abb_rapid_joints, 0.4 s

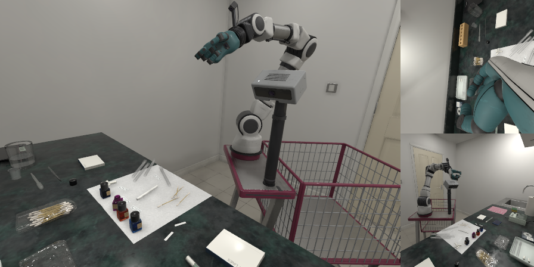R joints 4 -31 46 116 33 26 104, 520 339 445, 26 96 -13, 74 -28 -61, 6, tips 18 32 107, 18 62 108, 6 43 74, -10 40 66. Camera 547 924 379, -2 -96 -29, -100 1 4
MoveAbsJ [3.7,-30.9,45.7,115.7,33.0,25.7,104.3], vmax, fine, tool0;
g_MoveTo 6.2;
Set_thumb [17.9,31.6,106.6];
Set_index [18.1,62.3,108.0];
Set_middle [6.2,43.4,74.4];
Set_ring [-10.0,40.2,66.3];

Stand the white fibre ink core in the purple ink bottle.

MoveAbsJ [-8.4,-15.2,38.2,122.8,34.4,3.3,88.9], vmax, fine, tool0;
g_MoveTo 6.1;
Set_thumb [17.9,31.4,106.7];
Set_index [18.3,62.1,107.9];
Set_middle [6.1,43.3,75.0];
Set_ring [-9.9,39.9,66.5];
